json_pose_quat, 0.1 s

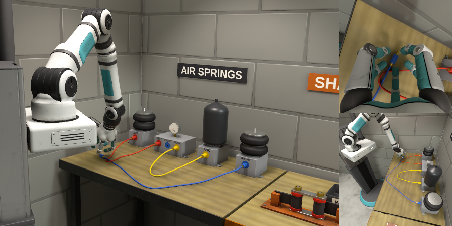R 353 459 64, -10 58 -81, 98 -9 -18, 46, tips 0 -31 147, 30 -10 147, 18 25 147, -18 25 147, -30 -9 147. Base. Camera -171 -1192 591, 47 86 -20, 88 -47 3
{"arm": {"position": [0.353, 0.459, 0.064], "rotation": [0.267, -0.719, -0.621, -0.161], "gripper": 0.046, "thumb": [0.000, -0.031, 0.147], "index": [0.030, -0.010, 0.147], "middle": [0.018, 0.025, 0.147], "ring": [-0.018, 0.025, 0.147], "little": [-0.030, -0.009, 0.147]}, "base": [0.000, 0.000, 0.000]}

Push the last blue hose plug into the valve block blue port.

{"arm": {"position": [0.357, 0.460, 0.054], "rotation": [0.267, -0.707, -0.637, -0.152], "gripper": 0.042, "thumb": [0.000, -0.027, 0.147], "index": [0.027, -0.009, 0.147], "middle": [0.016, 0.022, 0.147], "ring": [-0.015, 0.022, 0.147], "little": [-0.026, -0.008, 0.147]}}
